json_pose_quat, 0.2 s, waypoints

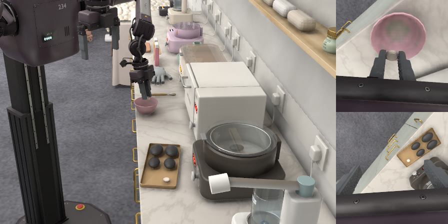R 499 -109 441, 0 0 -100, 0 100 0, 110. L 297 308 87, 22 2 -97, -8 100 0, 21. Camera 1432 -926 865, -57 69 -45, 77 64 1
{"right": {"position": [0.499, -0.109, 0.441], "rotation": [0.000, 0.000, -1.000, 0.000], "gripper": 0.110}, "left": {"position": [0.297, 0.308, 0.087], "rotation": [0.112, -0.041, 0.993, 0.004], "gripper": 0.021}}

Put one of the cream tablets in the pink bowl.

{"right": {"position": [0.499, -0.110, 0.441]}, "left": {"position": [0.286, 0.321, 0.087], "rotation": [0.111, -0.041, 0.993, 0.004], "gripper": 0.013}}
